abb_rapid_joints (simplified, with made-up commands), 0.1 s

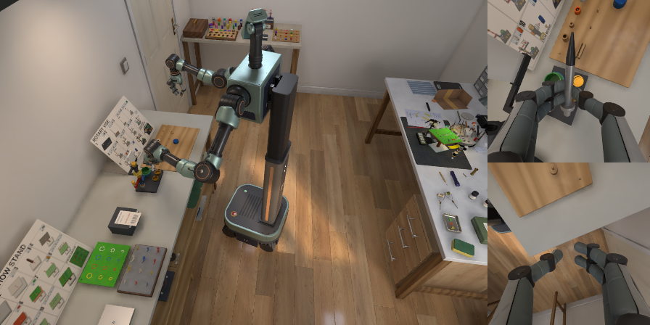R joints 52 -10 55 -6 -107 11, 649 -149 211, 0 0 -100, 100 -10 0, 17, tips 0 -18 146, 12 16 147, -12 16 147. L joints -6 54 104 64 -65 41, 497 402 154, 42 -25 -87, -80 -56 -23, 5, tips 0 11 144, 12 -10 146, -12 -11 146. Torso joints 855. Base. Camera -392 1206 1384, 26 -61 -75, -92 -39 0
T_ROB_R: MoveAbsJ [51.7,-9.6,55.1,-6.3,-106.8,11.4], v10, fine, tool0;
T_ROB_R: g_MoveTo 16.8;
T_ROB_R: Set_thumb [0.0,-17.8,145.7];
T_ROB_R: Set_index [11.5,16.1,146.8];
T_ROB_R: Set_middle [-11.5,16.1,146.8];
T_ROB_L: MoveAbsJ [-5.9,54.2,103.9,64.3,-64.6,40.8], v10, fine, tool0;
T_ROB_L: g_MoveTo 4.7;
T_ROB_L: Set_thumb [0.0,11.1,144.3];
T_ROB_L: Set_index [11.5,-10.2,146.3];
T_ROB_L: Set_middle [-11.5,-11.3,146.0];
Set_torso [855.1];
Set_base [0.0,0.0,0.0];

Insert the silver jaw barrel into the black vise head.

T_ROB_R: MoveAbsJ [51.6,-9.6,55.3,-6.4,-106.8,11.4], v10, fine, tool0;
T_ROB_R: g_MoveTo 17.6;
T_ROB_R: Set_thumb [0.0,-17.9,145.7];
T_ROB_R: Set_index [11.5,16.8,147.2];
T_ROB_R: Set_middle [-11.5,16.8,147.2];
T_ROB_L: MoveAbsJ [-2.3,56.5,104.9,55.5,-78.6,37.2], v400, fine, tool0;
T_ROB_L: g_MoveTo 0.0;
T_ROB_L: Set_thumb [0.0,-17.2,126.9];
T_ROB_L: Set_index [11.5,13.3,133.9];
T_ROB_L: Set_middle [-11.5,12.0,134.5];
